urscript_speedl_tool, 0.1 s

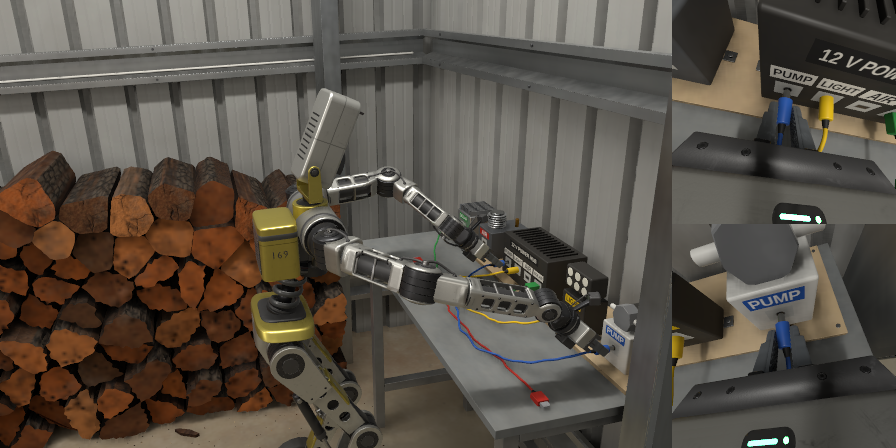R 592 815 1256, 72 67 17, 22 1 -98, 18. L 476 816 1773, 73 66 17, 23 0 -97, 18. Base. Camera 882, -2 35 94, 100 5 0

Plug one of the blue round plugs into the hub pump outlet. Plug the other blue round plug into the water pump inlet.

speedl(in_tool([0.029, 0.004, 0.030, 0.00, 0.00, 0.00]), a=5) # right
rq_move(255) # right
speedl(in_tool([0.029, 0.001, 0.036, 0.00, 0.00, 0.00]), a=5) # left
rq_move(255) # left
set_base([0.000, 0.000, 0.00])
